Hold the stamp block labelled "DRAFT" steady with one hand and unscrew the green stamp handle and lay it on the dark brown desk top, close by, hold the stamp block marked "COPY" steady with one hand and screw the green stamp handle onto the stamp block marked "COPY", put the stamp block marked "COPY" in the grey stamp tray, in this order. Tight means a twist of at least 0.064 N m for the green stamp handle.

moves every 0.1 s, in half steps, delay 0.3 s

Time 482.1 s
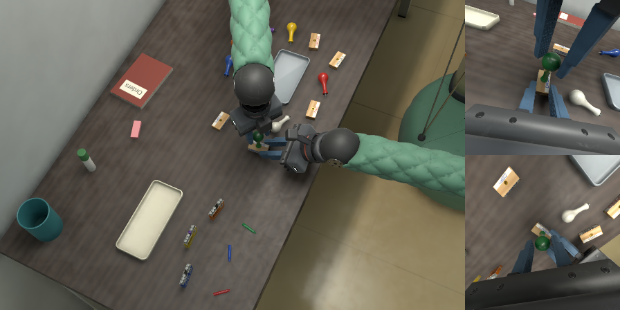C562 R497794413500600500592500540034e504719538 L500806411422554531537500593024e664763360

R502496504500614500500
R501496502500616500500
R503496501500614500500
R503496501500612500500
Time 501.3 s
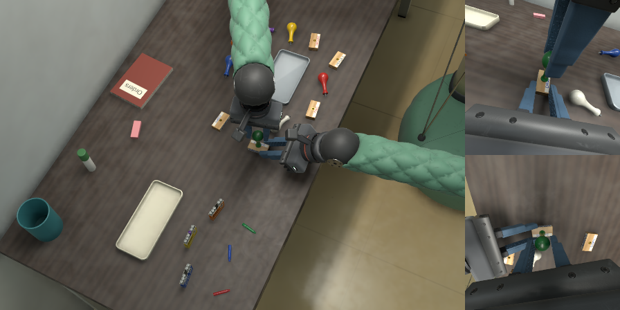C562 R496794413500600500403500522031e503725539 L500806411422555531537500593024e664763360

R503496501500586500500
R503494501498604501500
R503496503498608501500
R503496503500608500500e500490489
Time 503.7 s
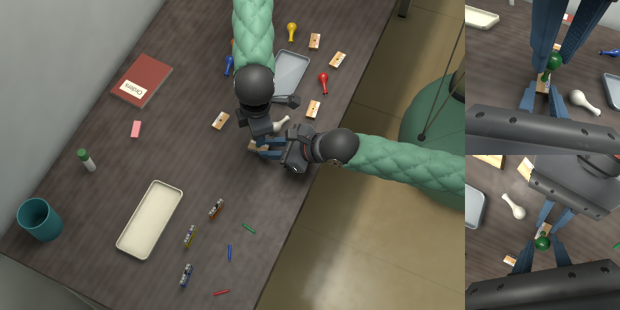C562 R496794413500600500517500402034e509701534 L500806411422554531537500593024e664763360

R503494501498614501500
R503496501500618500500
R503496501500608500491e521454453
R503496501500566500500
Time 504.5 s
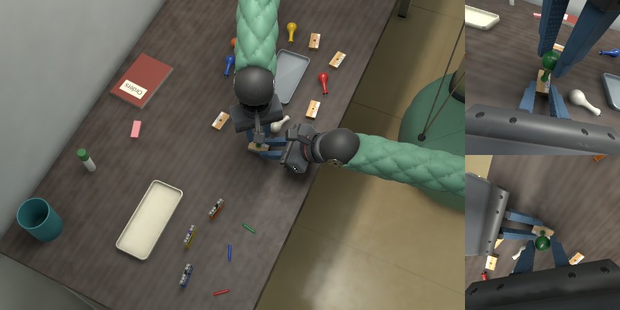C562 R497794412500600500404500473027e518681525 L500806411422554531537500593024e664763360

R503496501500404500497
R503496501500386500500
R503496503500384500500e471560509
R503496503500386500500
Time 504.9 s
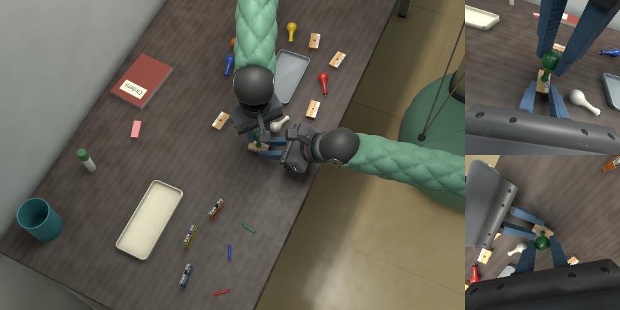C562 R497794413500600500414500449027e517683526 L500806411422555531537500593024e664763360

R503496503500386500500
R503496501500384500500
R503496501500386500500
R503496501500384500500
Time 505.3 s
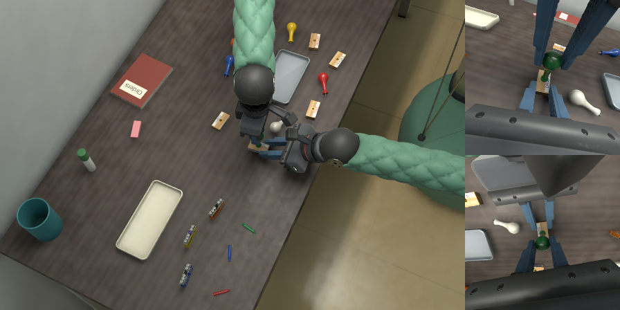C562 R497794413500600500482500402027e511695532 L500806411422555531537500593024e664763360

R503496503500386500500
R503496503500388500500
R503496503500384500500
R503496501500384500500
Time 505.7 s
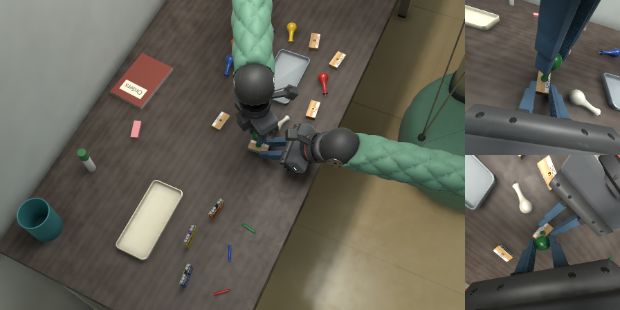C562 R496794413500600500562500421027e508705535 L500806411422555531537500593024e664763360

R503496503500384500500
R503496503500388500500e488540492
R503496503500390500500e487544495
R502496504500392500500
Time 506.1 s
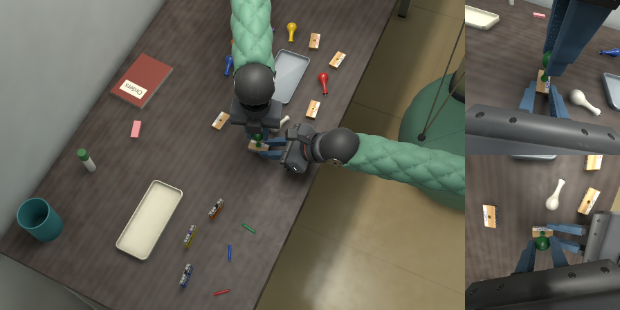C562 R496794413500600500600500495027e506712537 L500806411422555531537500593024e664763360

R501496502500390500500
R503496501502390499500
R503496503500390500500e497508488
R503496503500390500500
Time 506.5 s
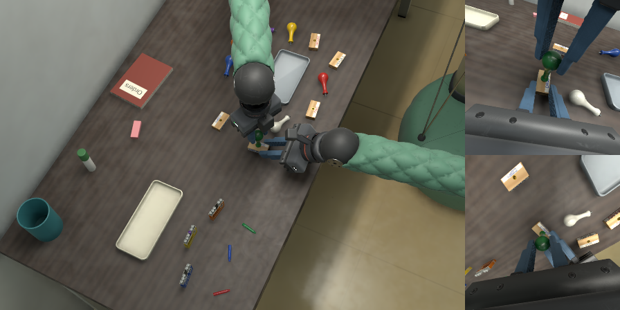C562 R496793413500600500572501569027e504720538 L500806411422555531537500593024e664763360

R502496504500394500500
R503496503501392502500 L503496501
R503496503501392502500e497504488
R503496501500392500500
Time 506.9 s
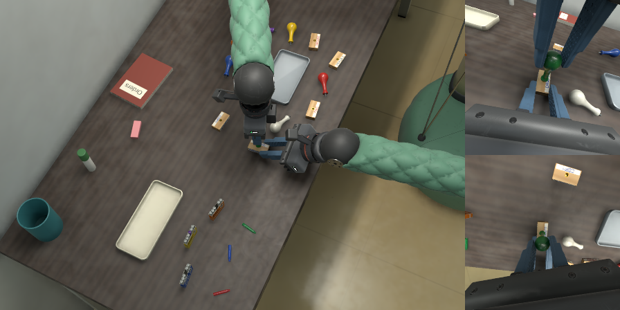C562 R497793413500600500509500600027e503722539 L500806411422554531537500593024e664763360

R501496502500392500500
R501496502500392500500
R503496503500406500500
R503496503500448500500
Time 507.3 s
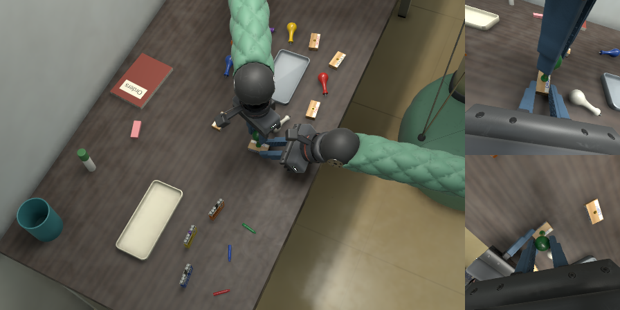C562 R496793413500600500428500569027e503724539 L500806411422555531537500593024e664763360

hold
hold
R503496503500500500507
hold
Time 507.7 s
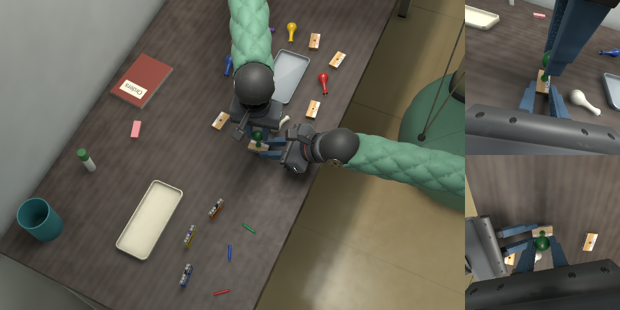C562 R496793413500600500403500523027e503725539 L500806411422555531537500593024e664763360

hold
hold
R501496502500504500500
R501496502500538500500e498496486
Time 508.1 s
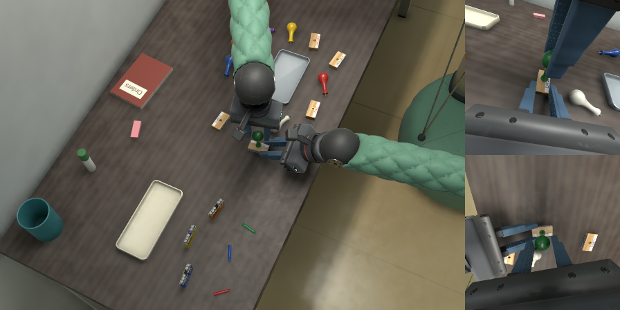C562 R497793413500600500403500522034e503725539 L500806411422554531537500593024e664763360

R503496501500582500500
R503496501500606500500
R503494501500612500500
R503496503500612500500
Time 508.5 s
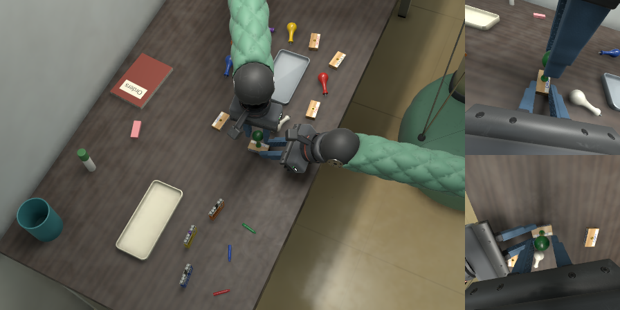C562 R496793413500600500409500541034e503725539 L500806411422554531537500593024e664763360

R503496503500612500500e501488487
R503494501500612500500
R503496501500610500500
R503496501500612500500
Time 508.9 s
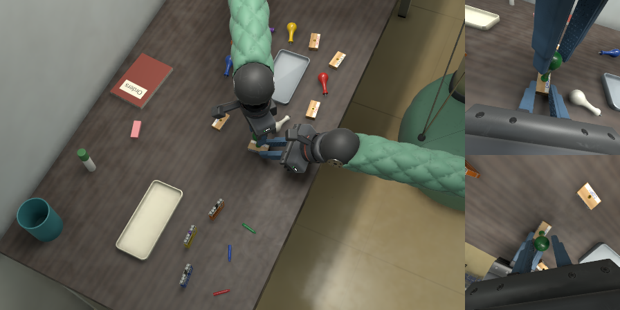C562 R496794413500600500459500591034e503723539 L500806411422554531537500593024e664763360

R503496503500612500500e501486487
R502496504500614500500
R503496501500612500500
R503494501500610500500
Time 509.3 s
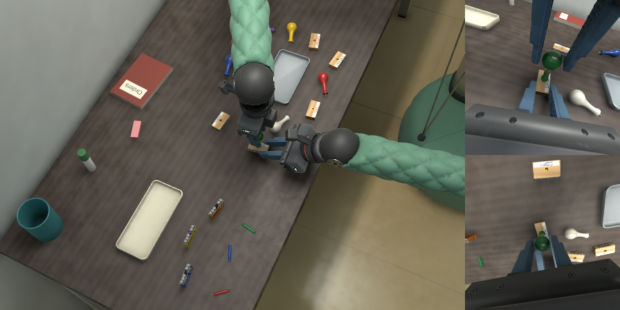C562 R496793413500600500549500587034e504721538 L500806411422554531537500593024e664763360

R503496501500612500500e502482484
R502496504500614500500
R502496504500612500500
R503494501500612500500
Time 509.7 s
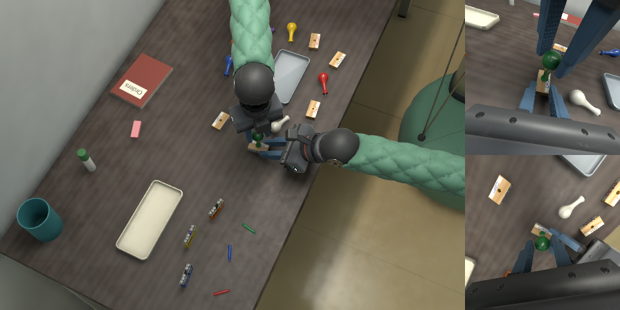C562 R497793413500600500594500534034e504718538 L500806411422554531537500593024e664763360

R503496501500612500500
R503496503500612500500e503480481
R503496503500612500500
R503496501500612500500
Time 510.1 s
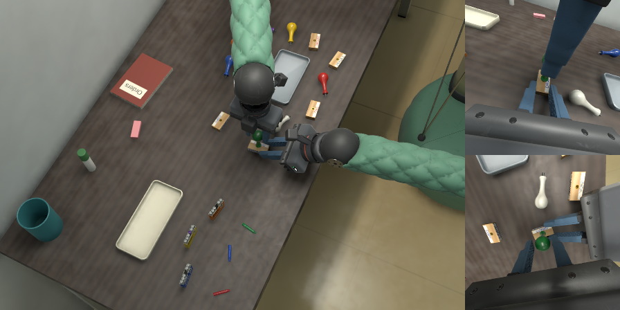C562 R496793413500600500582500443034e505715537 L500806411422554531537500593024e664763360

R503496501500612500500
R503496503500614500500
R502496504498614501500
R501494502498612501491
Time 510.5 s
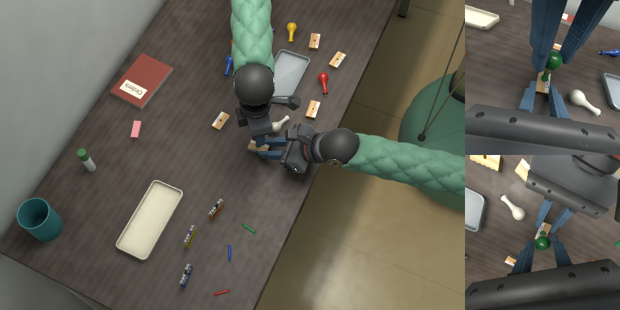C562 R496793412500600500514500401034e506710536 L500806411422554531537500593024e664763360

R503496501500582500500
R503496501500540500500
hold
hold
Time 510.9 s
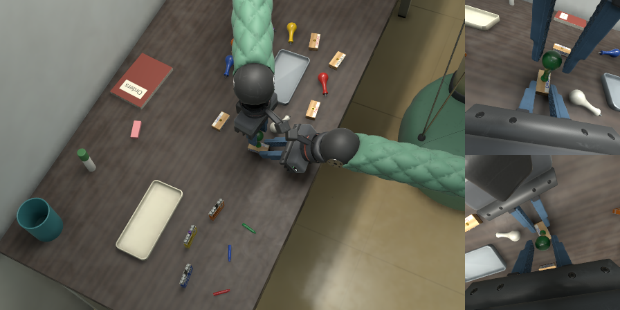C562 R496793413500600500444500417034e508703535 L500806411422554531537500593024e664763360

R503496503500470500497
R503494503500426500500
R503496501500396500500
R503496501500388500500
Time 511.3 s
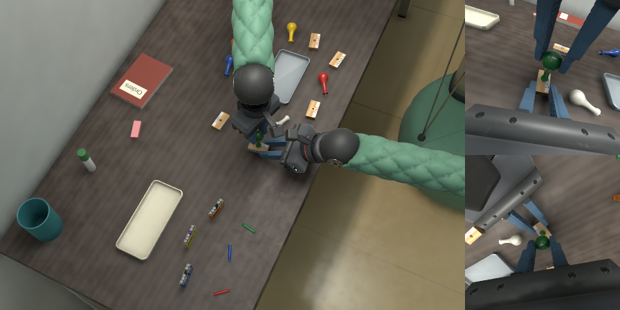C562 R496793413500600500432500427027e509702534 L500806411422554531537500593024e664763360

R503496503500386500500
R503494503500386500500
R503494503500388500500
R503496503500386500500
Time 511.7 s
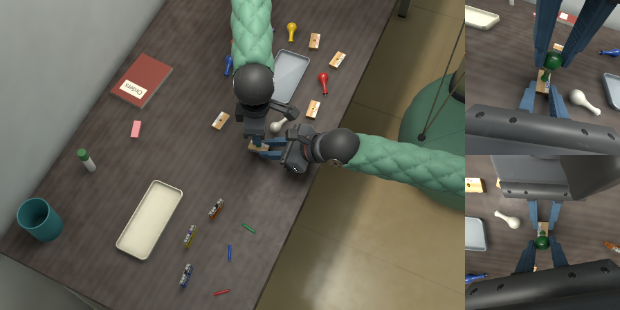C562 R496793413500600500500500400027e507708536 L500806411422554531537500593024e664763360

R503496501500386500500
R503496503500388500500
R503496503500388500500
R503496503500388500500
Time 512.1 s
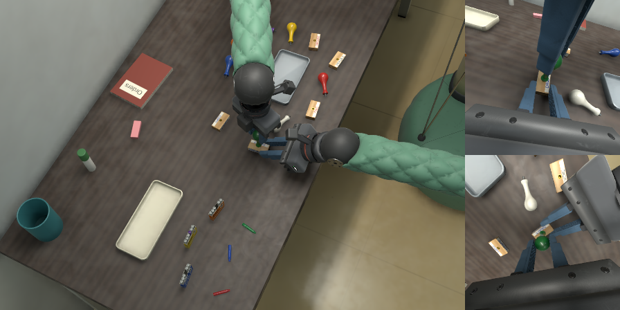C562 R496793413500600500575500434027e505713537 L500806411422555531537500593024e664763360

R503494503500386500500
R502496504500388500500e495512489
R502496504500386500500
R501494502500388500500
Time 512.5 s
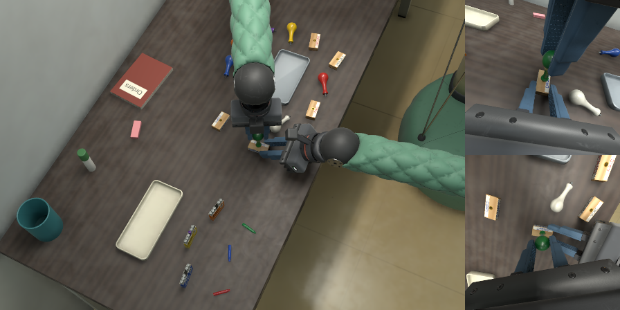C562 R497793412500600500599500511027e504717538 L500806411422555531537500593024e664763360

R503496501501388502500e496506486
R503496503501388502500
R503494503500386500500
R502494504502384499500
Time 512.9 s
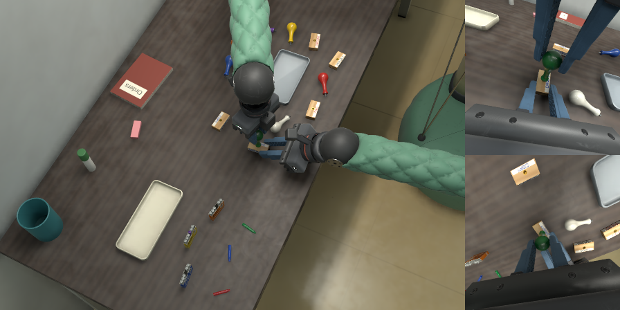C562 R496793413500600499566500575027e504720538 L500806411422555531537500593024e664763360

R502496504500390500500
R503496501500386500500e496506486
R503496501501386502500
R503494501501412502500
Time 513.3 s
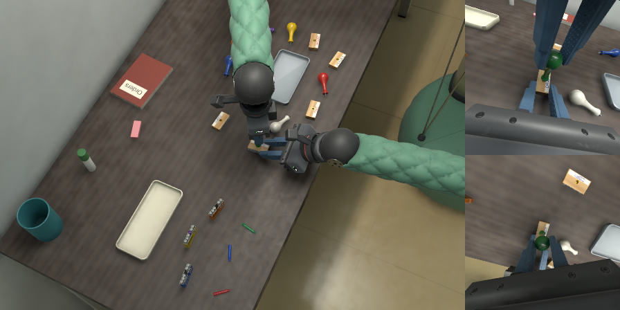C562 R496793413500600500479500598027e503723538 L500806411422554531537500593024e664763360

R503494503500458500500
R502490504
R501486502
R503486501
